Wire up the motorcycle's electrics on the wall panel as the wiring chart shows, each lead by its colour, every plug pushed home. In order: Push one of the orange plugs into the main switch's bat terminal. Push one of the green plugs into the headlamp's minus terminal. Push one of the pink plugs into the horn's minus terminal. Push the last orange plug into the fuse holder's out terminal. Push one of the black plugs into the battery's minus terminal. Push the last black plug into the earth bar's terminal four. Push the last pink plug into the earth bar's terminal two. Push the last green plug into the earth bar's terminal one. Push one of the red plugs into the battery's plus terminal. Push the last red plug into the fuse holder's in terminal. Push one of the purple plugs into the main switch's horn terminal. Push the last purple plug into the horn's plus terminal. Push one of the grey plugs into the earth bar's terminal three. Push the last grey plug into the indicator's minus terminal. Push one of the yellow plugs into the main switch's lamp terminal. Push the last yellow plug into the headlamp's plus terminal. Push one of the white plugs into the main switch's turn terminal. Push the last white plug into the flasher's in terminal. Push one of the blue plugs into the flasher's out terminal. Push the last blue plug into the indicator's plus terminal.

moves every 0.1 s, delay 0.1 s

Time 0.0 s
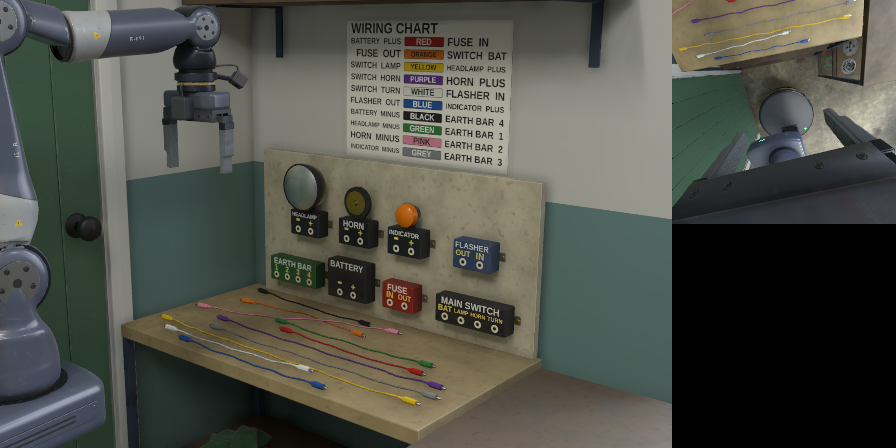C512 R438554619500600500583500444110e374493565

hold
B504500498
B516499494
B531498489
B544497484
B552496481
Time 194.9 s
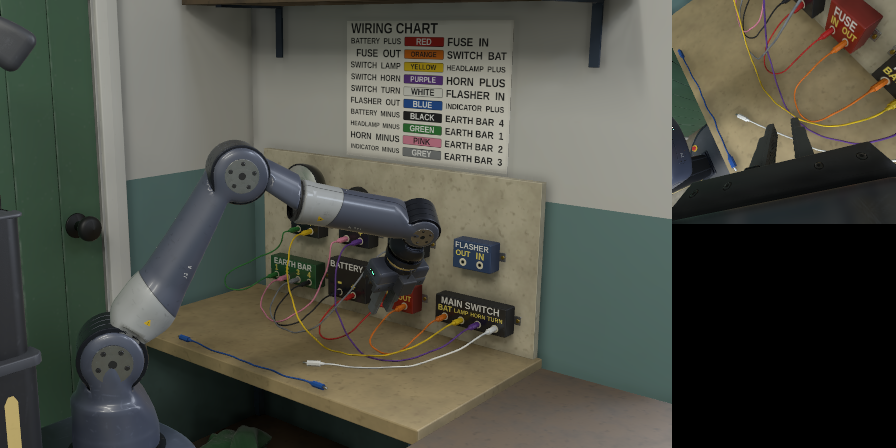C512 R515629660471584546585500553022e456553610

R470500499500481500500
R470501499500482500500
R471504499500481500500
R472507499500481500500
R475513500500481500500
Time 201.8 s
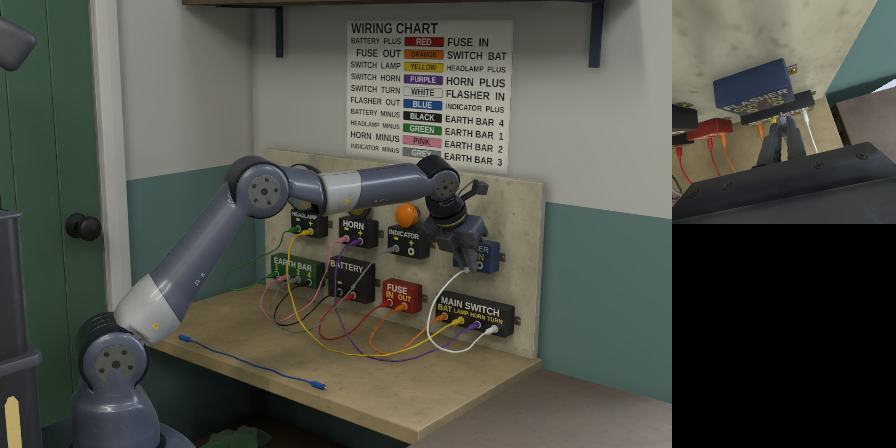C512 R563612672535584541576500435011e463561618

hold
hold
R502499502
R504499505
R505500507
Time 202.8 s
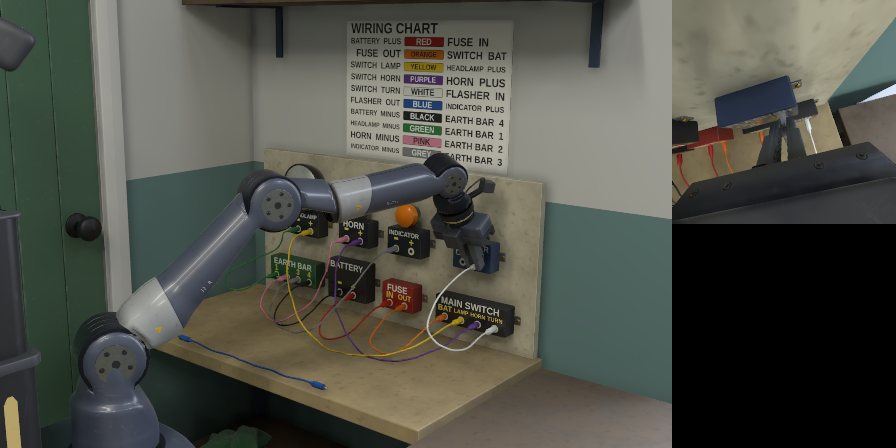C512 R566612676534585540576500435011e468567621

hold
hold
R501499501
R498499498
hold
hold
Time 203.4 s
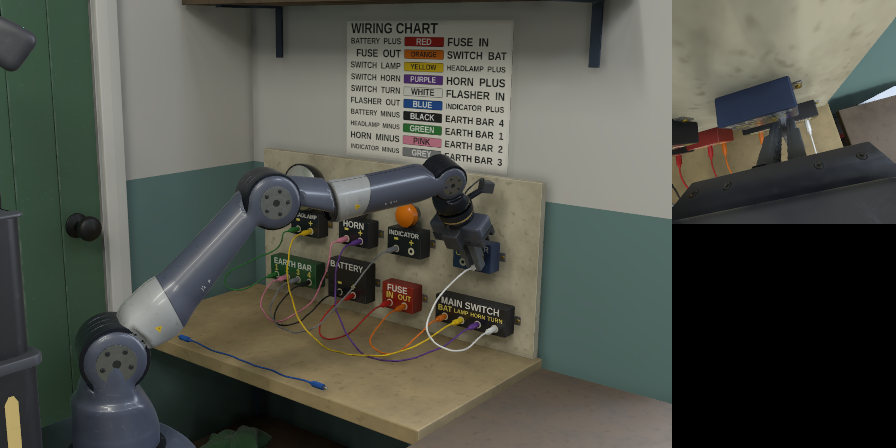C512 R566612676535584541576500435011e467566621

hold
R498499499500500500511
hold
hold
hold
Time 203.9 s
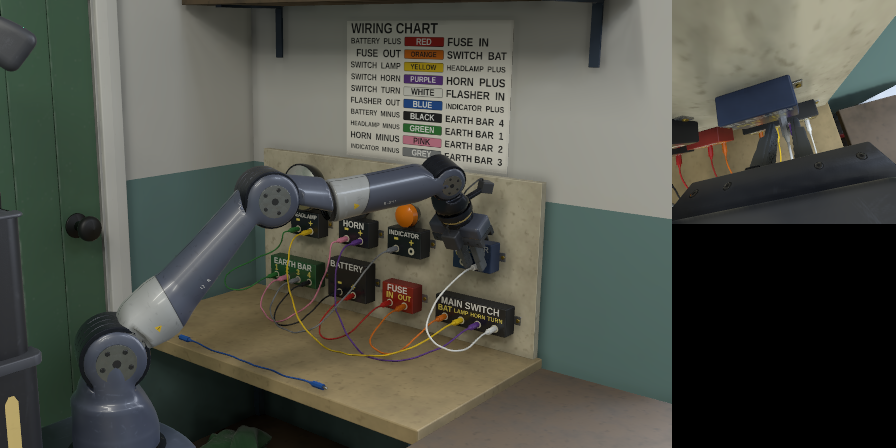C512 R566612676535584541576500435022e467566621

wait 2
R492491491
R484484481501501500500
R478485474501506500500
R475493471500511500500
R474499469499515500500
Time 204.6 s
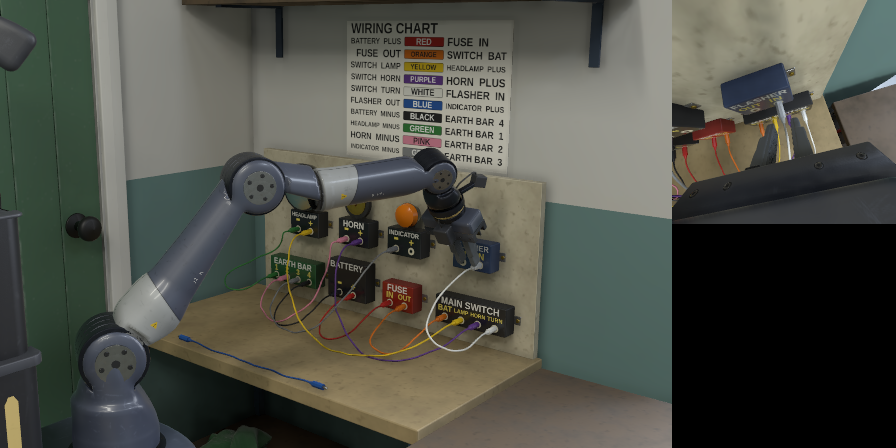C512 R560607669537584540573501432022e459557616

R474502468499517500500
R474503468500518500500
R474504469500518500500
R472506472500518501500
R470509475500518501500
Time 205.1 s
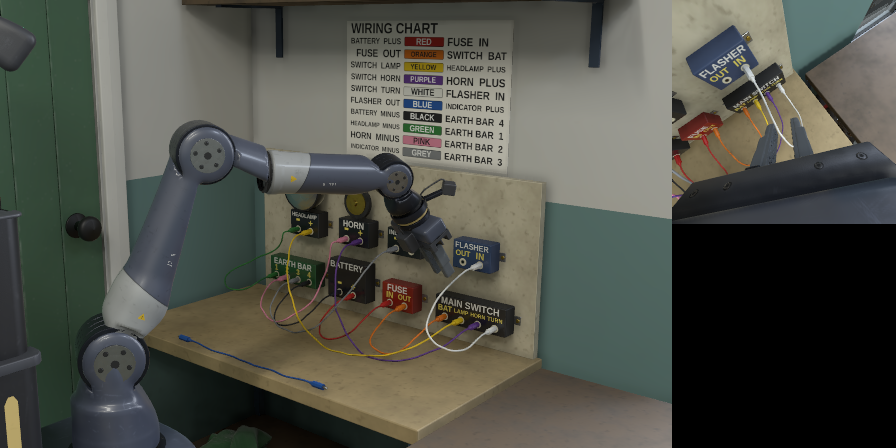C512 R546609652548584527548500412022e440544609

R469512479499518500500
R468515482499518500500
R467517487500518500500
R467519491500518501500
R467520494500518501500
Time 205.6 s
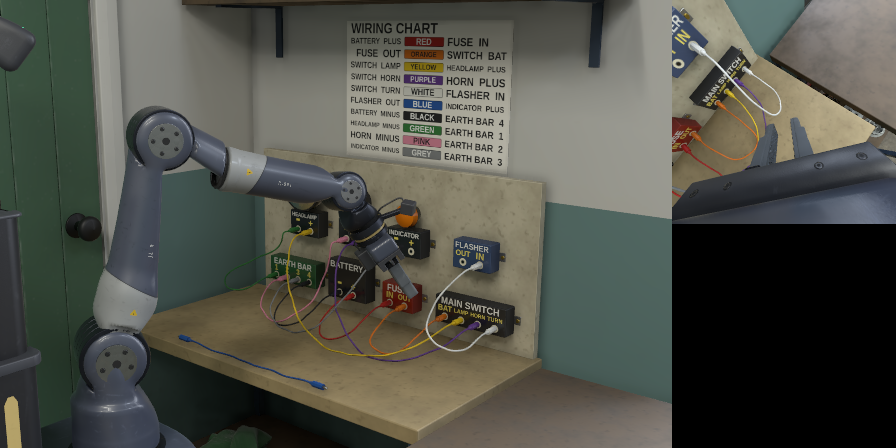C512 R529616641554584508515500401022e424538605

R467521496500518500500
R467522496500519500500
R467523496500519501500
R467523497500519501500
R467522497500518500500
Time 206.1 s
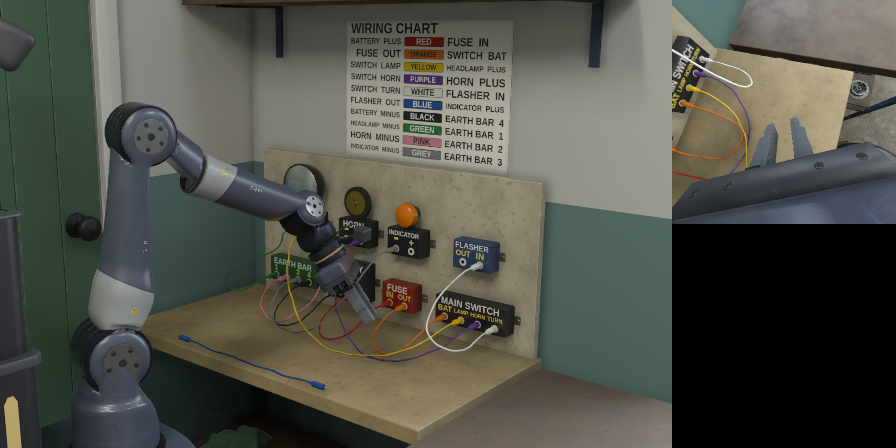C512 R511628638554584489480500402022e418537605

R467522497500518500500
R466522497501519500500
R466523497501519501500
R467522497500518501500
R472517498500515500500
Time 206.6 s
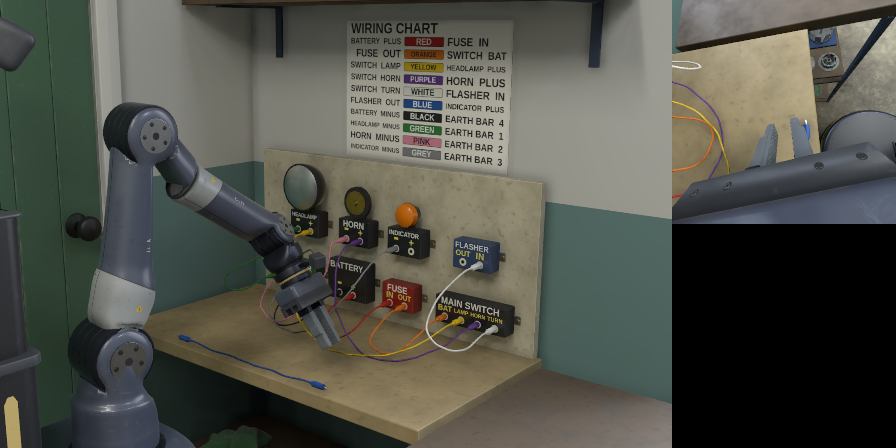C512 R493640636547584472448500415022e417537609

R478512498500511500500
R488507498500506501500
R497504499
hold
hold
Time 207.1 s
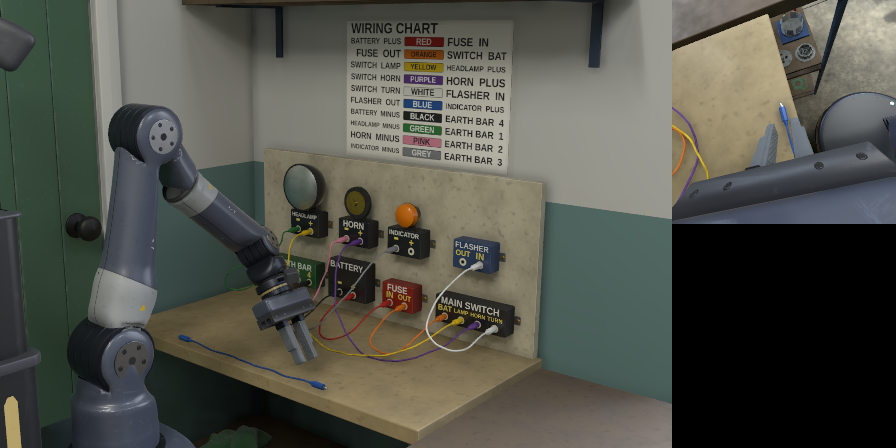C512 R483646636541584464434500425022e419538613

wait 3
R501500499
hold
R501500500
hold
hold
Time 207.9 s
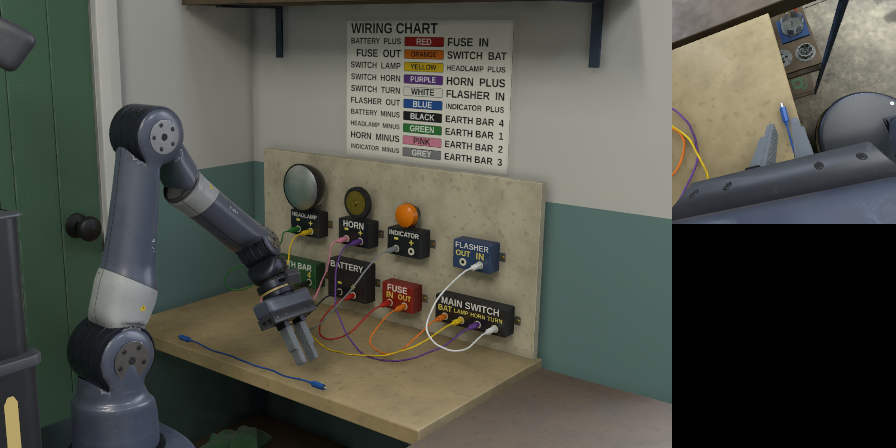C512 R484646636541584464434499425022e419538613

R505511495500501500500
R509521490
R510522490
R508516493
R505511495
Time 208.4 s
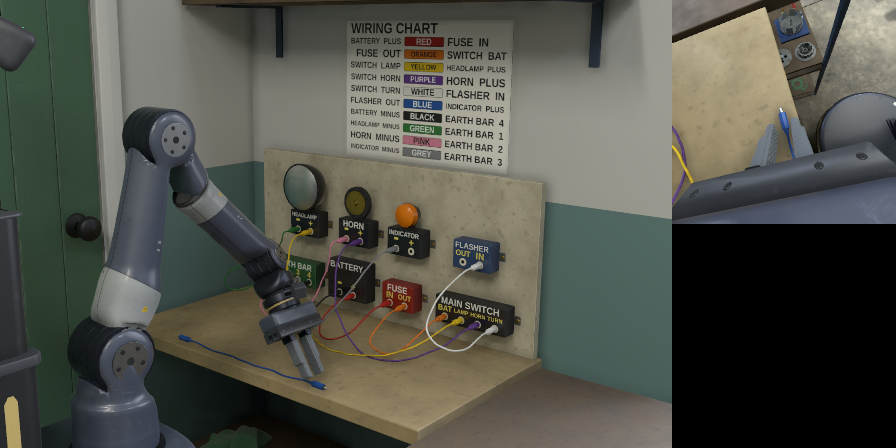C512 R487653633541584463434499425022e424540616

R503506497
R501502498
hold
hold
R500500499500500500478
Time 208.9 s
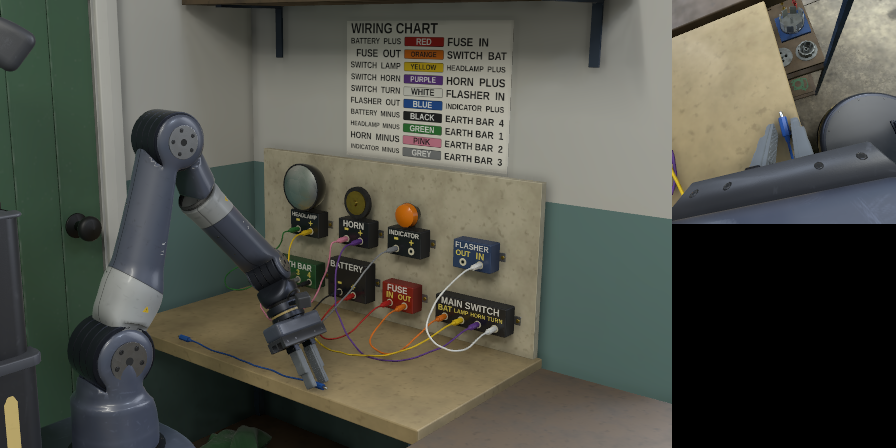C512 R488656632541584463434500425022e426541618

hold
hold
hold
hold
hold
R500488502500499500500
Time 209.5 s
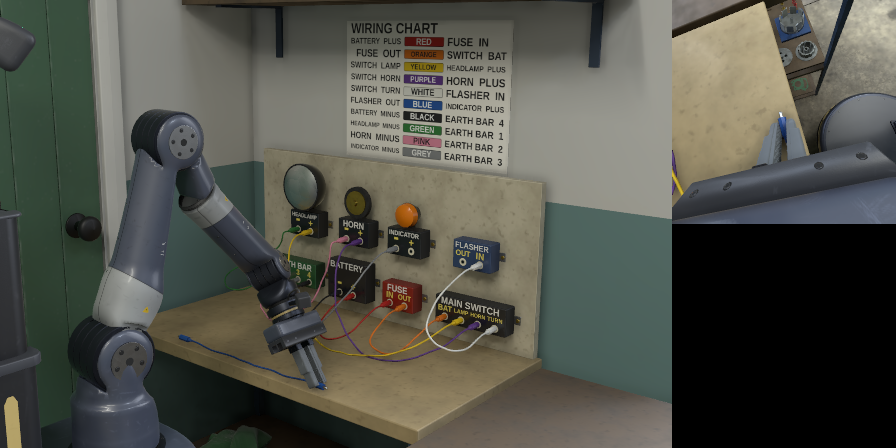C512 R488656631541584463434500425010e426541617

R501476505500497500500
R510470506500491500500
R521471506500485500500
R526471505500483500500
R527471505500482499500
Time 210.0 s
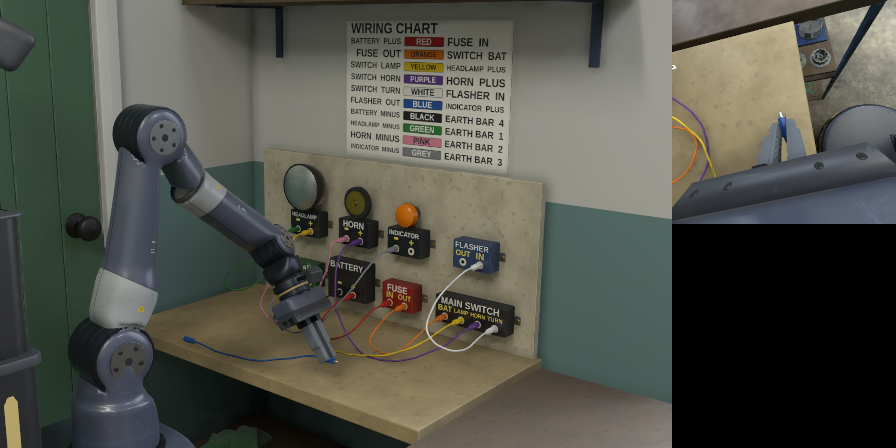C512 R494643634546584471447499415010e420538611

R527471506501481499500
R526473506500482500500
R526472506500482500500
R527471506500481500500
R526472505500482499500
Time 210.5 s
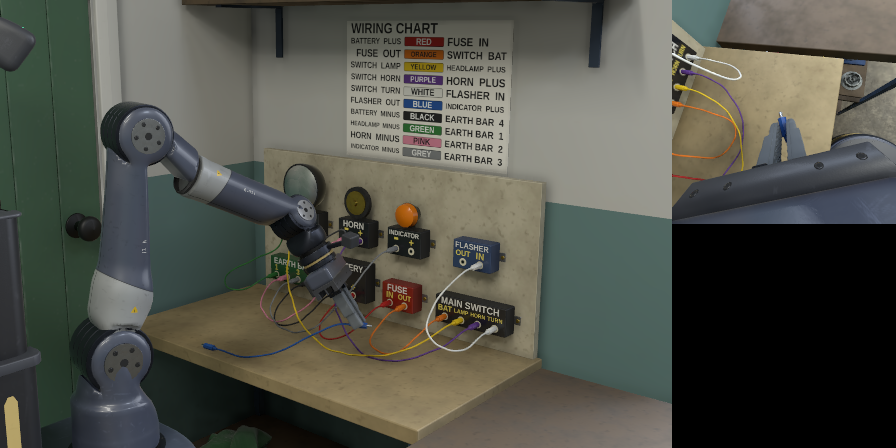C512 R509628638553584489479500402010e417537605

R526472506500482499500
R526475509500482500500
R528477512500481500500
R529481517500481499500
R529485521500481499500
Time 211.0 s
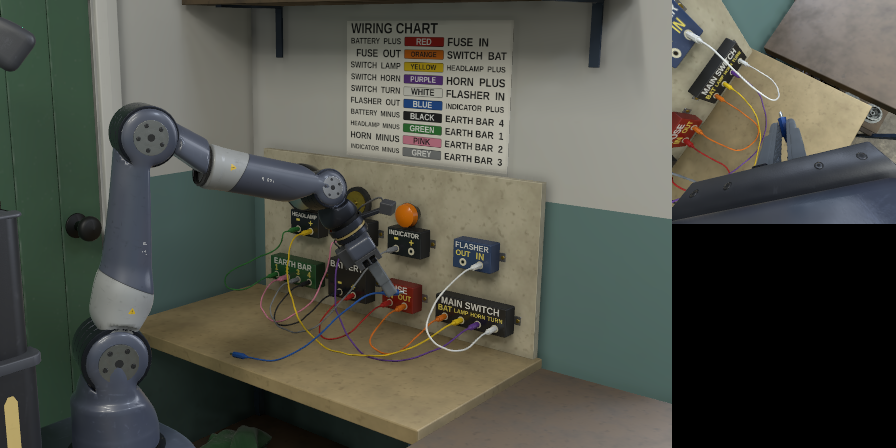C512 R524614643554584508514500401010e419537604

R527492525500482500500
R526496527500482500500
R525499529500481500500
R524500529500482499500
R524501529500482499500
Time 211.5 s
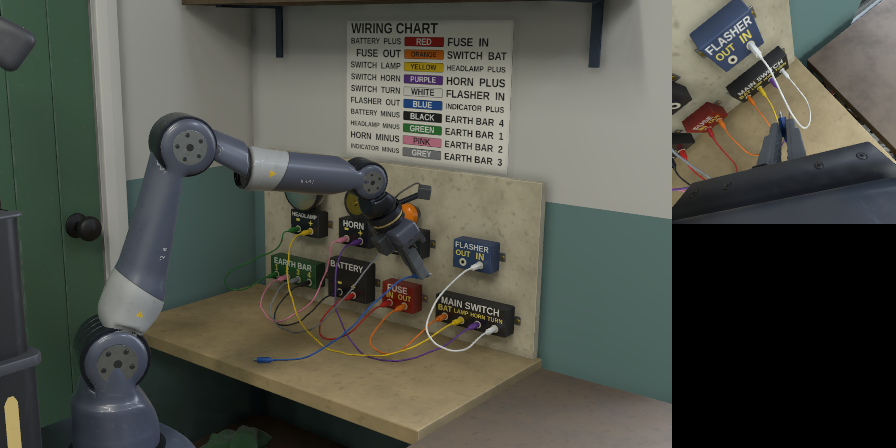C512 R538611658547584526548500412010e434542609

R524501530501482500500
R524501530501481500500
R523500528500483499500
R519500524500488499500
R514500518501494500500
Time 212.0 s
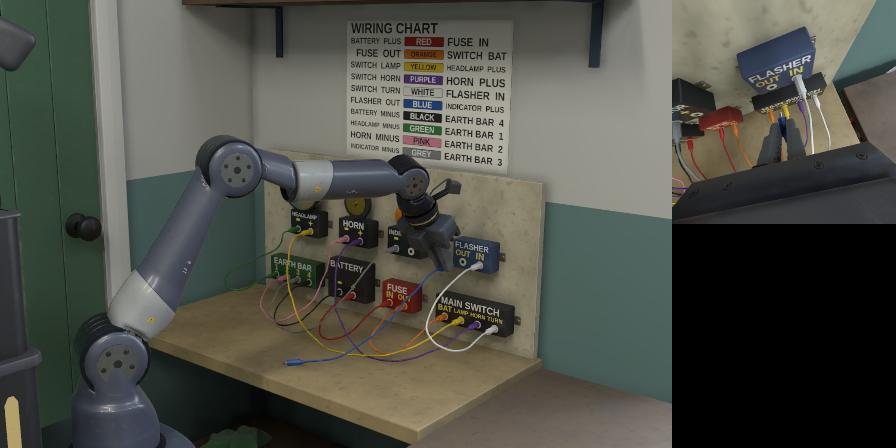C512 R552612674537584540574500432010e452552617

R507499509
R502499503
hold
hold
hold
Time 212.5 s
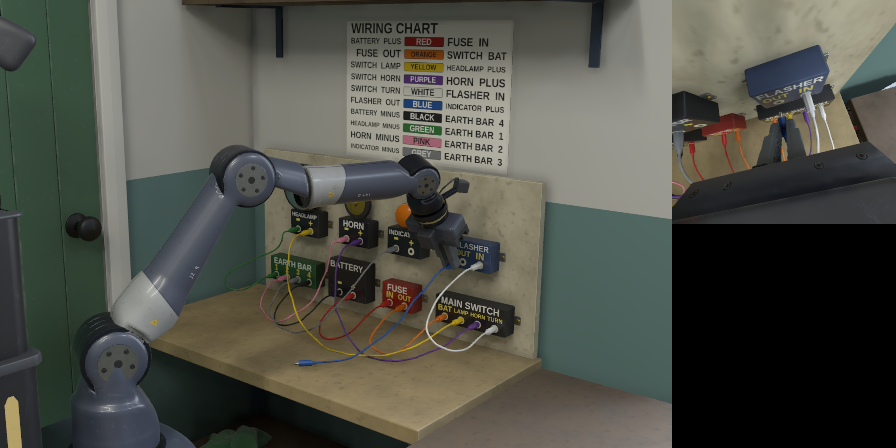C512 R555612678535584542576501435010e457556620

hold
R499499499
R498498499
hold
R499499499
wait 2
R503499503
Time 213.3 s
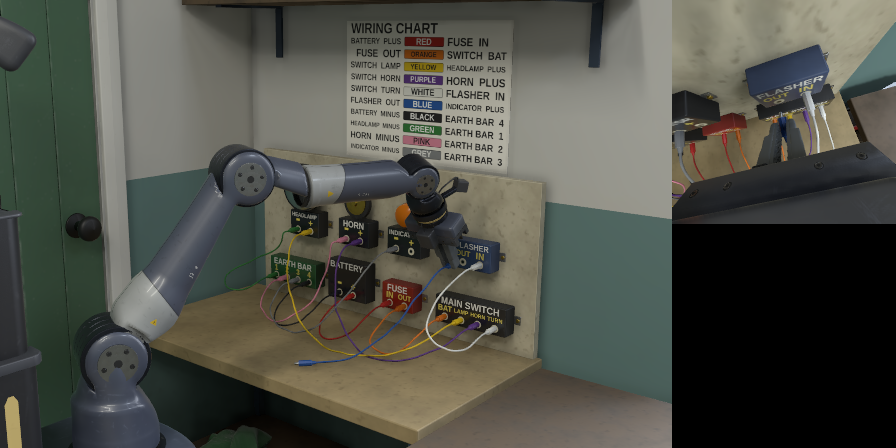C512 R554611678535584542576501435010e457556619

R507500506499499500500
R507500507
R506499507
R507498508
R507499509
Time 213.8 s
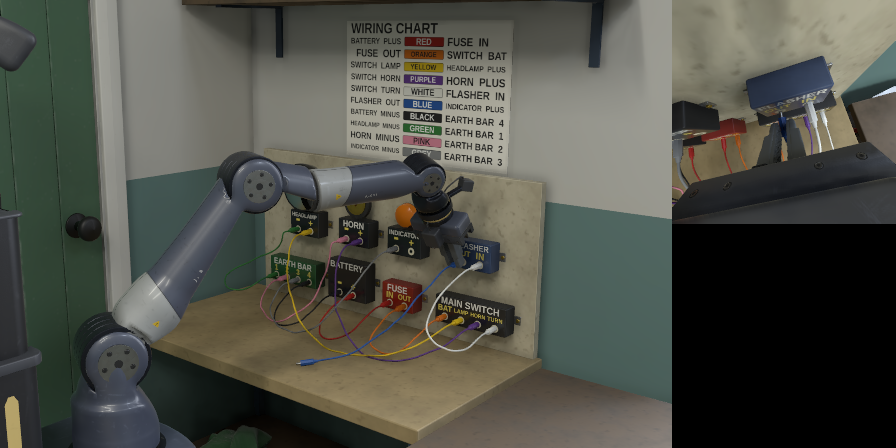C512 R557612681535584541576500435010e460560622

R506499508
hold
hold
R502499503
R500499501
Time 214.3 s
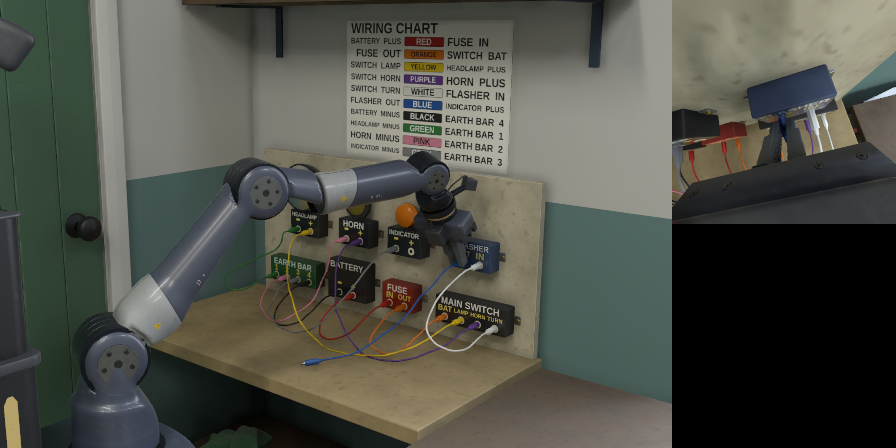C512 R559612682534585540576500435010e462563623

R498499498
hold
hold
R498499499500500500512
hold
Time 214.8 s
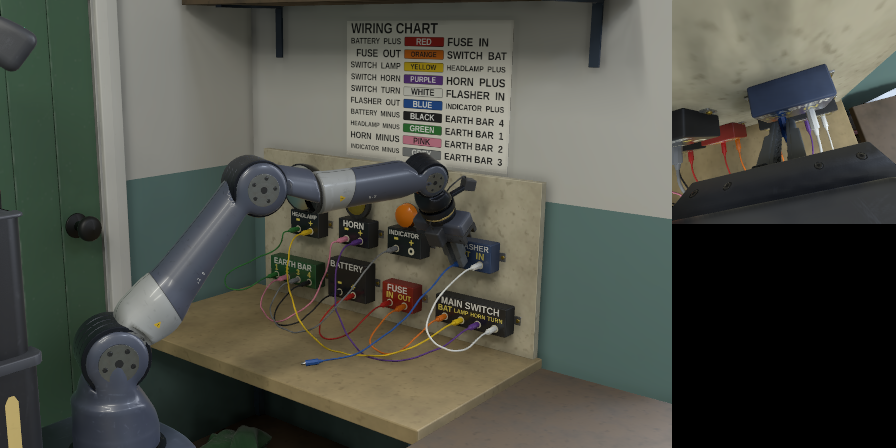C512 R559612682535584541576500435010e461561623

hold
hold
hold
hold
R492491491
R485485482
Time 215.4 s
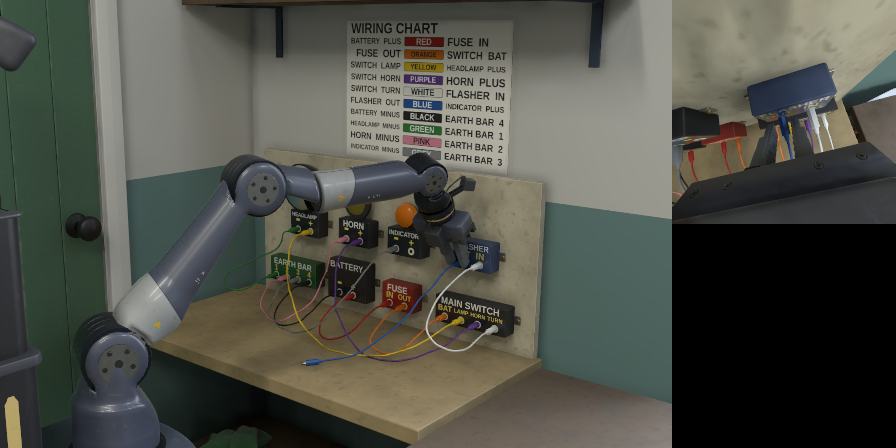C512 R558612682535584541576500435022e461561623

R481486478501495500500
R481493480500490500500
R481497480500486500500
R481499481500483500506
R481501479500482500500
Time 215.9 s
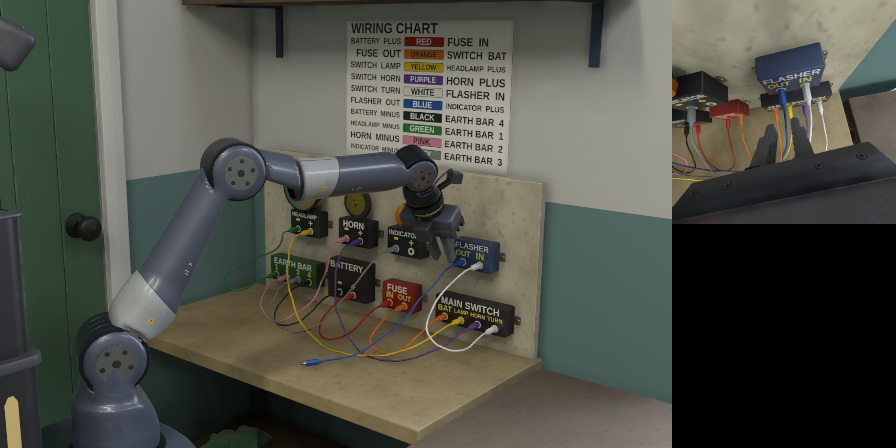C512 R549607672530584546584500446022e453552615

R480501480500482500500
R480502480500481501500
R481501481500482501500
R481501480500482500500
R481502480500482500500
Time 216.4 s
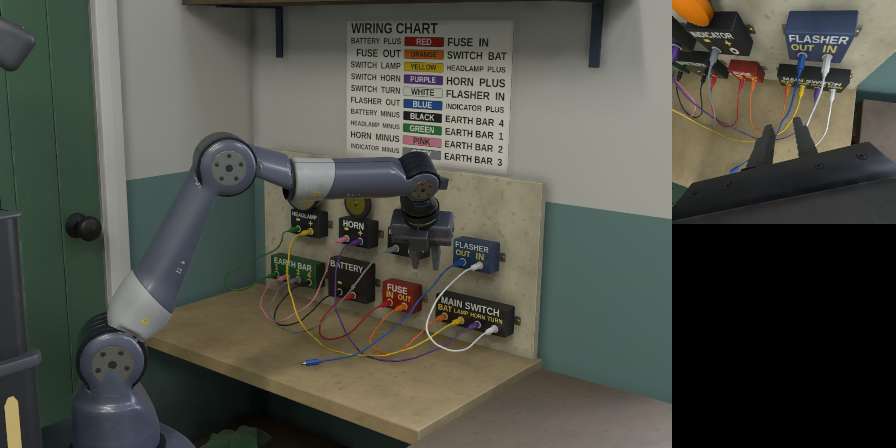C512 R539608661512584553597500477028e451549608

R481502480499482500500
R480502481499481500500
R478503483500482500500
R477505484500482501500
R476506488500482501500
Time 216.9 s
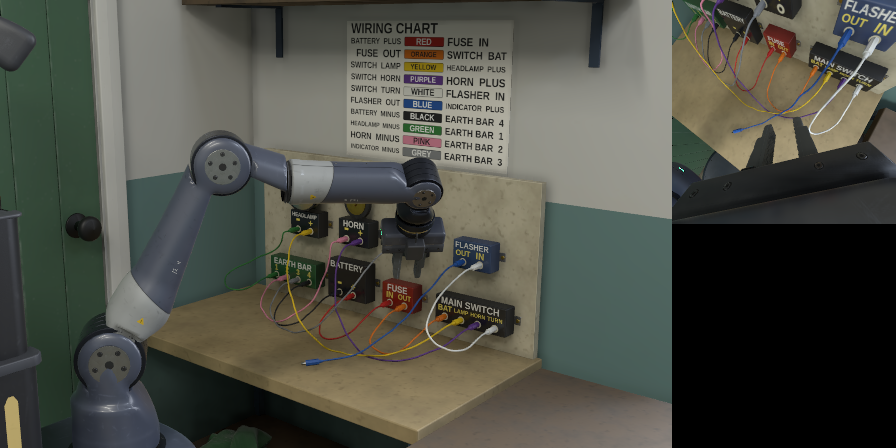C512 R528609651494584554599500512028e450548604

R475509492500481500500
R475510497500482500500
R476511502499482500500
R476512507499482500500
R478513510500482500500
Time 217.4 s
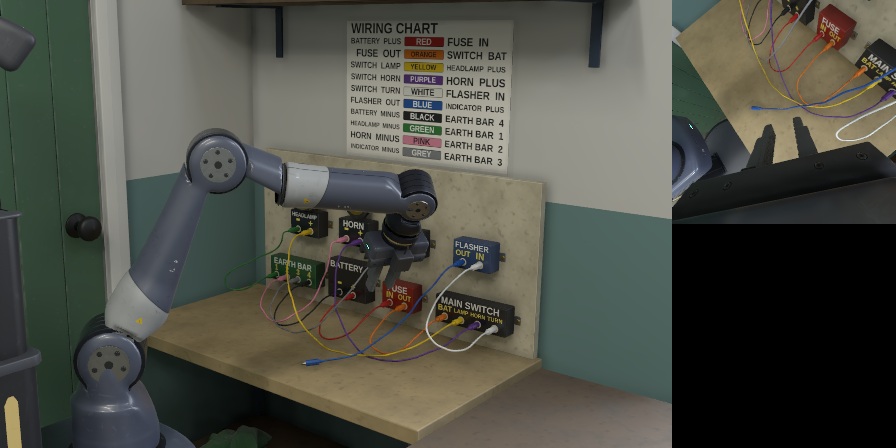C512 R515614648475584549589500545028e448548604

R480513511500482500500
R481512513500482500500
R481512514500482501500
R481513513500482500500
R482514512500482500500
